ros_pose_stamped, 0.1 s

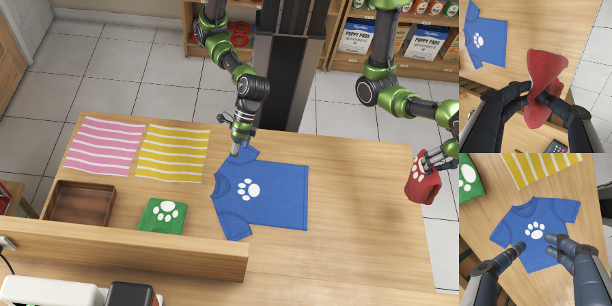R 336 -150 230, 0 0 -100, -94 34 0, 29, tips 0 -24 146, 12 22 147, -12 22 147. L 424 414 329, 2 -30 -95, -5 95 -30, 2, tips 0 9 142, 12 -12 145, -12 -9 145. Base. Camera 1111 -173 1356, -56 -1 -83, -7 100 4
right_pose: {position: {x: 0.3363, y: -0.1502, z: 0.2296}, orientation: {x: 0.574, y: -0.819, z: -0.001, w: 0.002}}
right_gripper: {position: 0.0292}
right_thumb: {thumb_x: 0.0000, thumb_y: -0.0240, thumb_z: 0.1456}
right_index: {index_x: 0.0115, index_y: 0.0221, index_z: 0.1467}
right_middle: {middle_x: -0.0115, middle_y: 0.0225, middle_z: 0.1465}
left_pose: {position: {x: 0.4238, y: 0.4142, z: 0.3289}, orientation: {x: -0.024, y: 0.988, z: -0.150, w: 0.006}}
left_gripper: {position: 0.0021}
left_thumb: {thumb_x: 0.0000, thumb_y: 0.0085, thumb_z: 0.1424}
left_index: {index_x: 0.0115, index_y: -0.0120, index_z: 0.1454}
left_middle: {middle_x: -0.0115, middle_y: -0.0094, middle_z: 0.1446}
base: {forward: 0.0000, left: 0.0000, turn_left: 0.000}

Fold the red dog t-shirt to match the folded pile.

right_pose: {position: {x: 0.3363, y: -0.1503, z: 0.2320}, orientation: {x: 0.574, y: -0.819, z: -0.001, w: 0.002}}
right_gripper: {position: 0.0288}
right_thumb: {thumb_x: 0.0000, thumb_y: -0.0237, thumb_z: 0.1455}
right_index: {index_x: 0.0115, index_y: 0.0223, index_z: 0.1466}
left_pose: {position: {x: 0.4226, y: 0.4145, z: 0.3314}, orientation: {x: -0.024, y: 0.988, z: -0.150, w: 0.006}}
left_gripper: {position: 0.0000}
left_thumb: {thumb_x: 0.0000, thumb_y: 0.0003, thumb_z: 0.1392}
left_index: {index_x: 0.0115, index_y: -0.0020, index_z: 0.1414}
left_middle: {middle_x: -0.0115, middle_y: -0.0019, middle_z: 0.1415}
